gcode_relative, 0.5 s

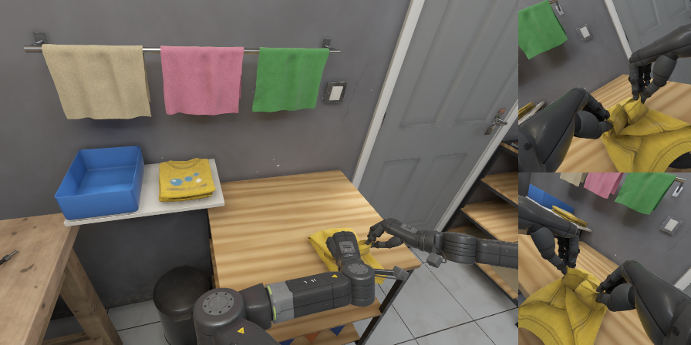R 501 -126 91, 32 39 -86, 82 34 46, 0, tips 15 41 125, 22 52 126, 4 49 124, -12 47 122, -28 49 109. L 490 -28 92, 40 -32 -86, -87 16 -47, 0, tips 14 -40 125, 22 -49 125, 3 -49 126, -13 -47 122, -28 -49 109. Base. Camera 62 390 731, 78 -24 -58, -25 -97 6

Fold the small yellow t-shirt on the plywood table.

T1 G91 G1 X-0.5 Y0.5 Z-2.9 A0.3 B-0.2 C0.0 S0.3
T2 G91 G1 X-1.7 Y0.1 Z-2.8 A0.0 B-0.2 C0.4 S0.0
